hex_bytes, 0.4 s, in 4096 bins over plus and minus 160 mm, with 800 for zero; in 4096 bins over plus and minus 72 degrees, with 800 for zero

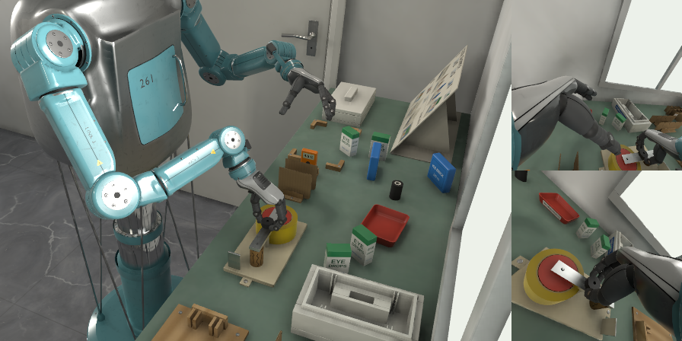R 40 754 908, 0 100 -1, 86 0 -52, 23, tips 15 29 124, 24 67 125, 6 66 124. L 137 563 1114, -19 53 -83, -96 10 28, 96, tips 15 12 123, 21 -106 124, 4 -106 125. Base. Camera 846, 1 56 83, 100 -2 0

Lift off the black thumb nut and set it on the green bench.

8057E68038138092A0EBD800800800800800800800800800800800800800800800000800800800800800800800800800800800800
